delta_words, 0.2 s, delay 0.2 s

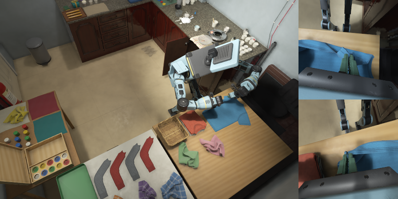R 591 1535 980, -16 93 32, 89 -1 46, 5. L 809 1487 1066, -14 91 39, 94 0 35, 4. Base. Camera 2361, 2 83 56, 100 -3 0

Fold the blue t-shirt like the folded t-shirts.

R right 8 down 11 near 14 tipaway 6 tipleft 3 open 2 L right 15 down 26 near 31 tipaway 5 cw 9 tipleft 1 close 4 B500500500
